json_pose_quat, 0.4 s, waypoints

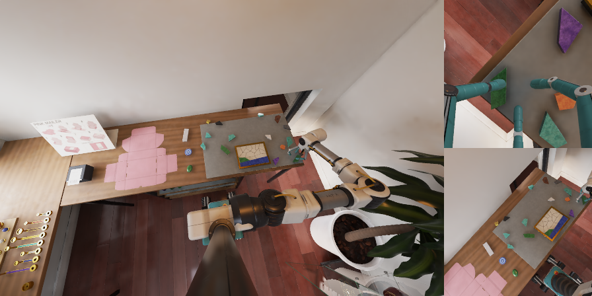R 340 -626 916, -2 1 -100, 97 25 -1, 46, tips 0 -29 200, 25 15 199, -25 15 199. Base. Camera 34 -22 1968, 40 -6 -92, -17 -99 -1
{"arm": {"position": [0.340, -0.626, 0.916], "rotation": [0.008, -0.612, -0.791, 0.002], "gripper": 0.046, "thumb": [0.000, -0.029, 0.200], "index": [0.025, 0.015, 0.199], "middle": [-0.025, 0.015, 0.199]}, "base": [0.000, 0.000, 0.000]}

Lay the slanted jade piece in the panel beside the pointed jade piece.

{"arm": {"position": [0.335, -0.674, 0.899], "rotation": [-0.001, -0.623, -0.782, 0.001], "thumb": [0.000, -0.030, 0.200], "index": [0.025, 0.014, 0.199]}}
